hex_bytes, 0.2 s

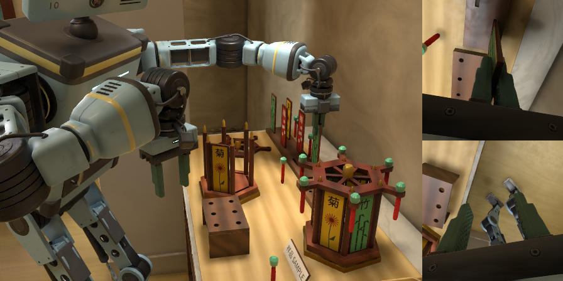R -93 418 730, 0 100 0, -75 -1 -67, 52. L 327 509 1213, -1 100 0, 99 1 11, 5. Base. Camera 683, -1 40 92, 100 3 0

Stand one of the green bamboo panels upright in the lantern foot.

8008008008008008008747267596598007FE944FFC800800800
